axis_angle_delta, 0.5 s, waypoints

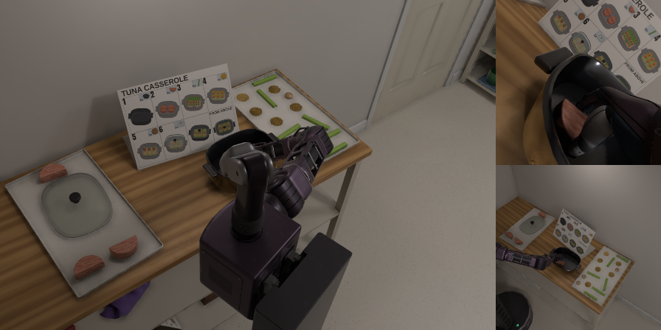R 426 -458 27, 0 0 -100, 96 -29 0, 48, tips 12 0 105, 20 60 105, 5 60 105, -8 35 47, -18 35 43. Base. Camera -274 497 1398, 37 -56 -74, -79 -61 6

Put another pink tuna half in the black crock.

position: 0.0 0.0 8.5; gripper: 5.6; thumb: 0.0 0.4 0.0; index: 0.0 1.2 0.0; middle: 0.0 1.0 0.0; ring: 0.0 -0.1 0.3; little: 0.1 -0.2 0.3
